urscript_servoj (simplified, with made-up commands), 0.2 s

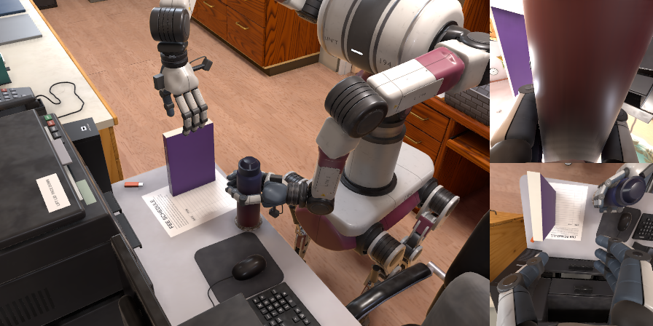R joints 138 27 51 83 125 73 129, 639 -186 310, -1 3 -100, -2 100 3, 74, tips 0 -47 145, 23 45 146, 0 46 147, -23 45 147. L joints 105 -11 13 98 -39 87 -104, 573 -80 120, 62 -78 -1, 78 62 0, 2, tips 0 12 141, 23 -7 143, 0 -7 142, -23 -7 143. Torso joints 138. Camera 1153 613 929, -52 -58 -63, -75 66 1
right: servoj([2.4032, 0.4692, 0.8829, 1.4424, 2.1825, 1.2798, 2.2520])
right: rq_move(104)
right: set_thumb([0.000, -0.047, 0.145])
right: set_index([0.023, 0.045, 0.146])
right: set_middle([0.000, 0.046, 0.147])
right: set_ring([-0.023, 0.045, 0.147])
left: servoj([1.8394, -0.1928, 0.2215, 1.7097, -0.6829, 1.5188, -1.8216])
left: rq_move(251)
left: set_thumb([0.000, 0.012, 0.141])
left: set_index([0.023, -0.007, 0.143])
left: set_middle([0.000, -0.007, 0.142])
left: set_ring([-0.023, -0.007, 0.143])
set_torso([0.138])

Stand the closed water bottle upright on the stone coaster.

right: servoj([2.4043, 0.4694, 0.8832, 1.4425, 2.1827, 1.2804, 2.2520])
right: set_index([0.023, 0.046, 0.146])
right: set_middle([0.000, 0.045, 0.147])
left: servoj([1.8373, -0.1929, 0.2207, 1.7078, -0.6833, 1.5198, -1.8226])
left: rq_move(255)
left: set_thumb([0.000, 0.013, 0.141])
left: set_index([0.023, -0.008, 0.143])
left: set_middle([0.000, -0.008, 0.142])
left: set_ring([-0.023, -0.008, 0.143])
